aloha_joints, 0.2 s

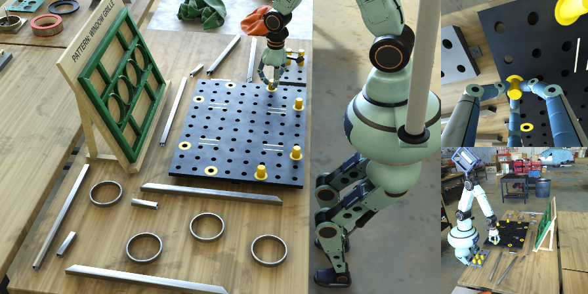R joints 16 18 130 7 24 -70, 332 -100 66, 1 1 -100, 68 73 1, 18, tips 0 -16 144, 14 9 144, -15 9 144. Torso joints 271. Base. Camera 292 1416 1098, 11 -74 -67, -99 -14 -1
[0.284, 0.310, 2.276, 0.129, 0.416, -1.219, 0.12, 0.000, -0.016, 0.144, 0.014, 0.009, 0.144, -0.015, 0.009, 0.144, 0.271, 0.000, 0.000, 0.000]

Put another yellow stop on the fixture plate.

[0.285, 0.311, 2.276, 0.130, 0.416, -1.221, 0.00, 0.000, -0.010, 0.141, 0.006, 0.004, 0.140, -0.007, 0.004, 0.140, 0.271, 0.000, 0.000, 0.000]
